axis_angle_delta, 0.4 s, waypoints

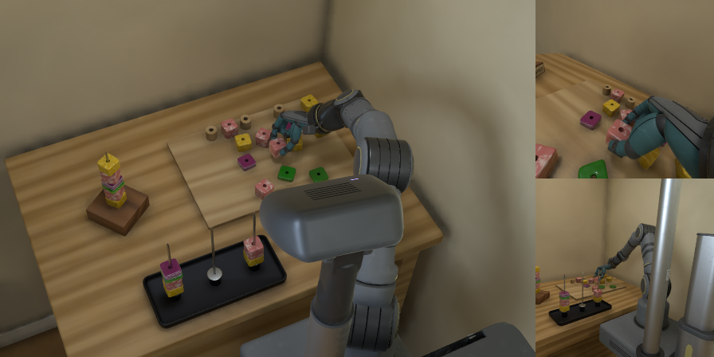R 559 -74 59, -6 49 -87, 99 12 0, 16, tips 13 19 105, 12 59 105, 5 37 57. Base. Camera -440 434 1368, 56 -27 -79, -41 -91 2

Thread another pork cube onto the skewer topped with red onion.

position: -5.5 8.0 7.1; rotation: 0.02 0.00 1.00 18.0; gripper: 0.1; thumb: 0.1 0.9 -0.2; index: 0.1 -0.9 -0.2; middle: 0.0 0.0 -0.3
base: 0.0 0.0 0.0
